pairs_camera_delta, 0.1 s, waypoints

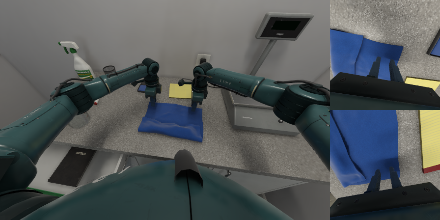R 153 -17 637, 0 67 74, 16 -73 66, 26. L -63 -44 662, 0 68 74, 15 -73 67, 26. Base. Head 8 48. Camera 669, 0 -67 -74

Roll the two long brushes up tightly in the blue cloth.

R: position x=+5 y=-12 z=+28 rotation rx=+0.8 ry=+0.1 rz=-0.4 | L: position x=+5 y=-13 z=+30 rotation rx=+0.7 ry=-0.4 rz=+0.0 | base forward=+0 left=+0 turn_left=+0.0 | head pan=+0.1 tilt=+0.0
